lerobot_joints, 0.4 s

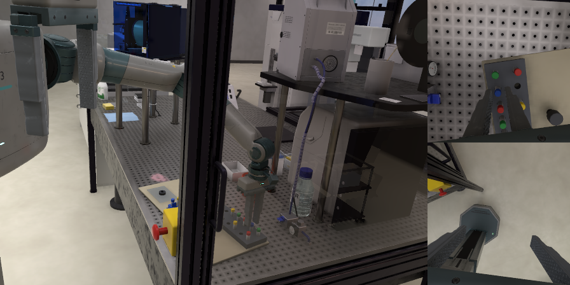R joints 126 50 -81 131 -48 101 -93, 358 -220 1446, 0 0 -100, 0 -100 0, 128. L joints 77 47 -111 73 90 -59 -19, 649 421 926, -1 0 -100, -74 -67 1, 25. Torso joints 926. Base. Camera 623 -692 1597, -11 93 -34, 99 14 7
{"right_j1.pos": 125.9, "right_j2.pos": 49.7, "right_j3.pos": -80.9, "right_j4.pos": 130.8, "right_j5.pos": -48.0, "right_j6.pos": 100.6, "right_j7.pos": -92.8, "right_grip.pos": 100, "left_j1.pos": 77.4, "left_j2.pos": 46.5, "left_j3.pos": -110.8, "left_j4.pos": 73.3, "left_j5.pos": 90.2, "left_j6.pos": -59.0, "left_j7.pos": -19.4, "left_grip.pos": 20, "t1.pos": 926.3, "forward.pos": 0.0, "left.pos": 0.0, "turn_left.pos": 0.0}

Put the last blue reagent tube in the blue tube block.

{"right_j1.pos": 125.9, "right_j2.pos": 49.7, "right_j3.pos": -80.9, "right_j4.pos": 130.8, "right_j5.pos": -48.0, "right_j6.pos": 100.6, "right_j7.pos": -92.9, "right_grip.pos": 100, "left_j1.pos": 76.8, "left_j2.pos": 46.2, "left_j3.pos": -110.8, "left_j4.pos": 72.8, "left_j5.pos": 89.7, "left_j6.pos": -58.3, "left_j7.pos": -19.3, "left_grip.pos": 20, "t1.pos": 926.4, "forward.pos": -0.2, "left.pos": 0.1, "turn_left.pos": 0.0}
